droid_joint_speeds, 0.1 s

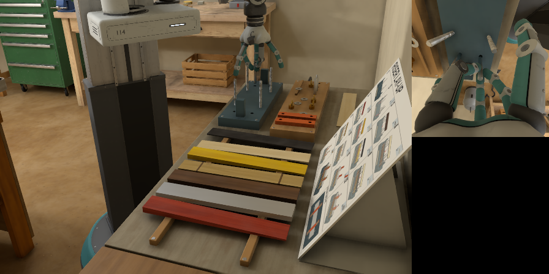R joints -76 33 122 0 24 -100, 164 423 71, 0 1 -100, -100 7 0, 6, tips 0 -11 146, 90 -30 145, 7 9 146, -7 9 146, -90 -30 145. Torso joints 815. Camera 1382 -328 491, -82 37 -44, 43 90 -5

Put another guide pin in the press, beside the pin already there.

[0.00, 0.06, -0.02, 0.00, -0.05, 0.01, 1.00, 0.000, -0.009, 0.001, 0.000, 0.000, 0.000, 0.000, 0.000, 0.000, 0.000, 0.000, 0.000, 0.000, 0.000, 0.000, 0.000]
